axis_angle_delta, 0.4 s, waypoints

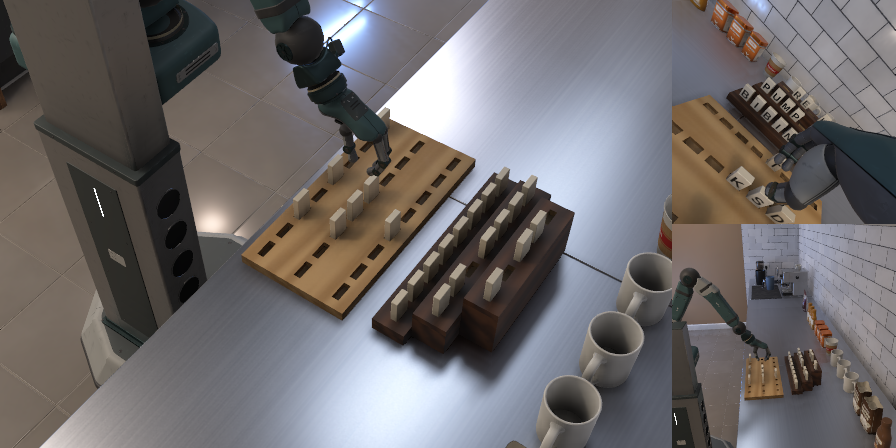R 50 -478 990, -3 -1 -100, -1 -100 1, 26, tips 15 26 124, 24 67 125, 7 67 125. Base. Camera -839 -1092 2099, 52 39 -76, 58 -81 -2

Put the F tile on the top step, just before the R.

position: 2.5 7.7 -4.1; rotation: 0.29 -0.96 -0.03 2.2; thumb: 0.0 0.0 0.0; index: 0.0 0.0 0.0; middle: 0.0 0.0 0.0
base: 0.0 0.0 0.0
